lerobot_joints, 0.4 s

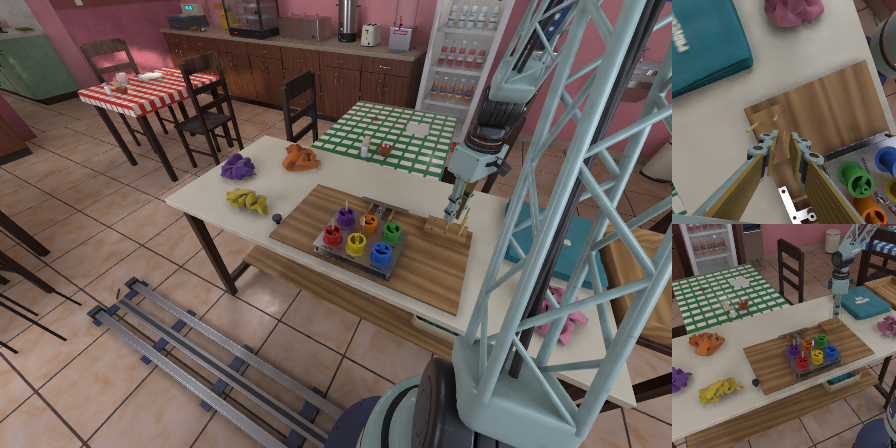R joints 42 27 122 0 31 -52, 489 -411 135, 0 0 -100, -18 98 0, 22. Torso joints 67. Base. Head -22 44. Camera 56 179 700, 66 -27 -70, -38 -93 0
{"j1.pos": 41.7, "j2.pos": 27.0, "j3.pos": 122.0, "j4.pos": -0.2, "j5.pos": 30.8, "j6.pos": -52.1, "grip.pos": 13, "t1.pos": 67.2, "forward.pos": 0.0, "left.pos": 0.0, "turn_left.pos": 0.0, "pan.pos": -22.1, "tilt.pos": 44.5}

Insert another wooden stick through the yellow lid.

{"j1.pos": 41.7, "j2.pos": 27.1, "j3.pos": 122.0, "j4.pos": -0.2, "j5.pos": 30.9, "j6.pos": -51.8, "grip.pos": 0, "t1.pos": 67.2, "forward.pos": 0.1, "left.pos": 0.2, "turn_left.pos": 0.0, "pan.pos": -22.0, "tilt.pos": 44.5}
